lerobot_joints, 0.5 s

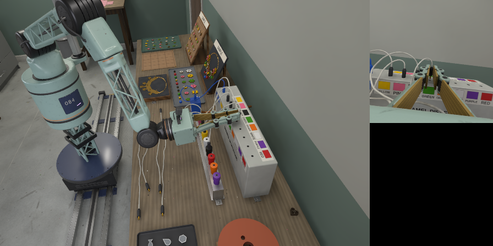R joints 3 65 93 130 81 18, 1088 209 226, 68 73 11, 73 -68 -2, 11. Torso joints 140. Camera 1434 -450 844, -51 55 -66, 77 63 -7
{"j1.pos": 2.5, "j2.pos": 64.6, "j3.pos": 92.6, "j4.pos": 130.3, "j5.pos": 81.5, "j6.pos": 18.3, "grip.pos": 6, "t1.pos": 139.6}

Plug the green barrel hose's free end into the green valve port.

{"j1.pos": 2.5, "j2.pos": 65.2, "j3.pos": 92.4, "j4.pos": 130.4, "j5.pos": 81.7, "j6.pos": 18.0, "grip.pos": 0, "t1.pos": 139.6}
